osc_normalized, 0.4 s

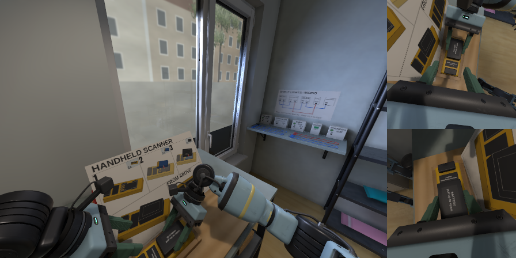R 489 -15 56, -31 57 -76, 88 48 0, 55. L 450 81 155, 30 -55 -78, -87 -49 1, 60. Base. Camera 216 -21 500, 92 -21 -33, -22 -98 0

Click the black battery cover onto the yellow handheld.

[0.000, 0.005, -0.055, 0.000, 0.000, 0.000, -0.46, 0.000, 0.000, 0.000, 0.000, 0.000, 0.000, -0.09, 0.000, 0.000, 0.000]
